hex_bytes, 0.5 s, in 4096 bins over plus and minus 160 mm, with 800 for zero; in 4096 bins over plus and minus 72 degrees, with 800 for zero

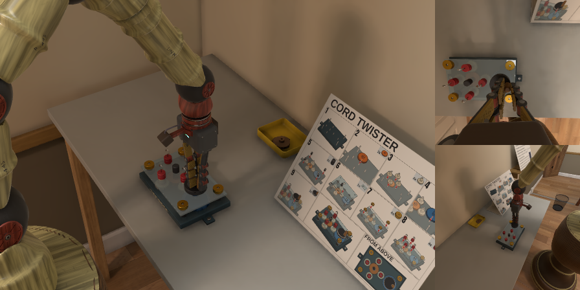R -52 933 998, 0 100 1, 59 0 -81, 13. Base. Camera 1034, -1 64 77, 100 1 0

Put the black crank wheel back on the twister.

7EB80886B800800800FF7800800800
